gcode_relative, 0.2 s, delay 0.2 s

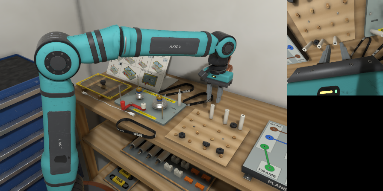R 524 -458 117, 0 0 -100, 22 98 0, 30. Camera -297 -589 612, 75 42 -51, 46 -89 -5

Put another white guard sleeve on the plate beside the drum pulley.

G91 G1 X0.5 Y0.2 Z-3.8
